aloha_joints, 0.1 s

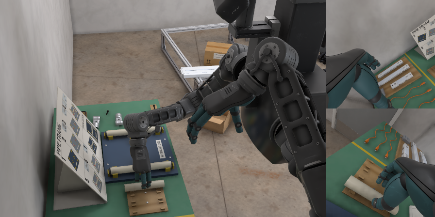R joints 17 27 -31 107 62 -83 -52, 422 -83 814, 1 0 -100, -2 100 0, 36, tips 15 21 124, 24 72 125, 6 72 125, -10 40 66. L joints 120 71 -56 135 108 -110 66, 293 245 1296, 0 0 -100, -100 0 0, 96, tips 15 12 123, 21 -106 124, 4 -106 125, -13 -107 122. Torso joints 338. Base. Camera 544 908 1848, -15 -80 -58, -99 17 2
[2.090, 1.245, -0.973, 2.356, 1.892, -1.929, 1.159, 1.00, 0.015, 0.012, 0.123, 0.021, -0.106, 0.124, 0.004, -0.106, 0.125, -0.013, -0.107, 0.122, 0.296, 0.467, -0.543, 1.874, 1.081, -1.456, -0.905, 0.37, 0.015, 0.021, 0.124, 0.024, 0.072, 0.125, 0.006, 0.072, 0.125, -0.010, 0.040, 0.066, 0.338, 0.000, 0.000, 0.000]

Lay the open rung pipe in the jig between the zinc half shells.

[2.090, 1.245, -0.972, 2.356, 1.892, -1.929, 1.159, 1.00, 0.015, 0.012, 0.123, 0.021, -0.106, 0.124, 0.004, -0.106, 0.125, -0.013, -0.107, 0.122, 0.293, 0.469, -0.543, 1.871, 1.081, -1.451, -0.910, 0.38, 0.015, 0.022, 0.124, 0.024, 0.072, 0.126, 0.006, 0.072, 0.126, -0.010, 0.040, 0.066, 0.338, 0.000, 0.000, 0.000]
